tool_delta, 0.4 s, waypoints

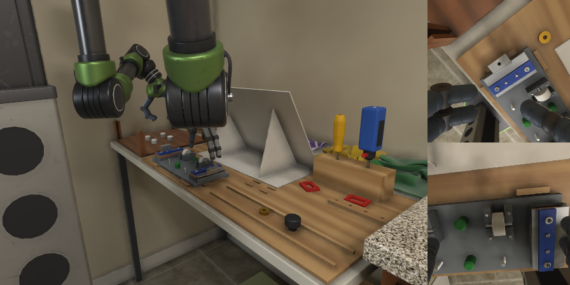R -50 278 901, 0 100 1, 57 1 -82, 126, tips 0 -75 146, 12 74 147, -12 73 147. L -203 207 1049, 0 100 0, 99 0 -11, 40, tips 0 29 129, 12 -28 131, -12 -28 131. Base. Camera 366, -1 28 96, 100 5 0

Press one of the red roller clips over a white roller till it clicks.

R511558486500501463477t500515499i500485499m500485499 L500500500500500500499t500500500i500500500m500500500 B500500500
